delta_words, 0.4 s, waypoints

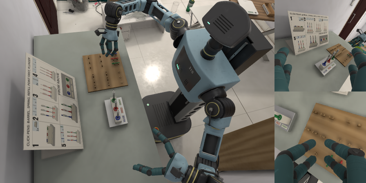R -76 725 603, -11 87 -49, -63 31 71, 15, tips 18 -15 131, 19 16 131, -19 16 131, -19 -16 131. L 107 568 73, -79 30 54, 45 -32 83, 112, tips 19 66 131, 19 -66 131, -19 -66 131, -19 66 131. Base. Camera 875, 11 88 45, 99 -12 0

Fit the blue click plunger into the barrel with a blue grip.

R left 13 down 63 away 76 tipaway 25 cw 18 tipright 14t500501500i500500500m500500500r500501500 L right 0 B500500500
